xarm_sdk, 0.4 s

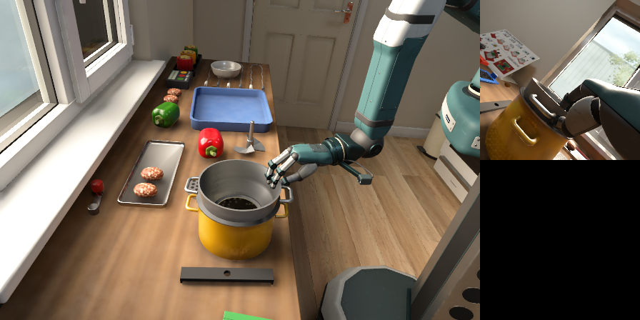R 475 376 132, 50 44 -74, 57 48 67, 0, tips 16 44 121, 21 54 124, 5 57 124. Base. Camera 342 959 583, 30 -78 -56, -91 -40 7
arm.set_servo_cartesian([474.6, 376.3, 131.6, 138.1, -0.8, 130.4])
arm.set_gripper_position(0)
arm.move_thumb(15.7, 44.0, 121.2)
arm.move_index(20.9, 54.2, 124.1)
arm.move_middle(5.2, 56.6, 124.1)
base.move(0.0, 0.0, 0.0)

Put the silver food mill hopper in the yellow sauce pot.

arm.set_servo_cartesian([474.7, 376.6, 130.7, 138.2, -0.8, 130.5])
arm.set_gripper_position(33)
arm.move_thumb(15.5, 39.4, 121.5)
arm.move_index(20.8, 59.3, 124.5)
arm.move_middle(5.2, 61.4, 124.5)
